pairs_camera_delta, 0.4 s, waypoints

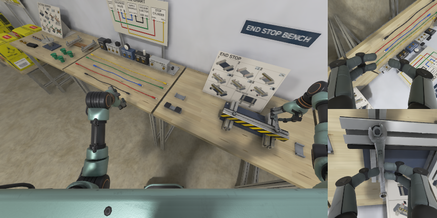R 629 58 696, -8 55 83, -91 -38 17, 7, tips 0 -14 130, 12 10 131, -12 10 131. L -251 -67 705, -2 -15 99, -50 -85 -14, 23, tips 0 21 130, 12 -19 131, -12 -19 130. Base. Head 0 54. Camera 1572, 0 -58 -81

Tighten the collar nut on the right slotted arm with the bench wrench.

R: position x=+28 y=+17 z=-12 rotation rx=+0.0 ry=+15.8 rz=+22.1 grip=-7 thumb thumb_x=+0 thumb_y=+10 thumb_z=-6 index index_x=+0 index_y=-9 index_z=-6 middle middle_x=+0 middle_y=-10 middle_z=-6 | L: position x=+0 y=+0 z=+0 grip=+1 thumb thumb_x=+0 thumb_y=+0 thumb_z=+0 index index_x=+0 index_y=+0 index_z=+0 middle middle_x=+0 middle_y=+0 middle_z=+0 | base forward=+0 left=+0 turn_left=+0.0 | head pan=-0.1 tilt=-0.1
